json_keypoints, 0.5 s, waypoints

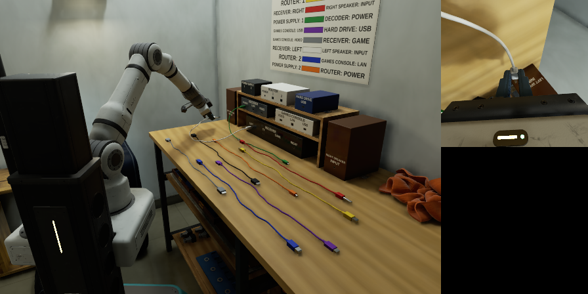R 782 -278 69, 58 -38 -72, 81 37 46, 13. Base. Camera -763 -423 491, 93 6 -36, 5 -100 -3
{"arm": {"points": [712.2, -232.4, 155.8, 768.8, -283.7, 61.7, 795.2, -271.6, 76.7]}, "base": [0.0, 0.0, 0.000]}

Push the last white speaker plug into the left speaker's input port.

{"arm": {"points": [771.0, -268.6, 132.4, 838.0, -311.3, 41.9, 853.4, -302.8, 51.5]}}
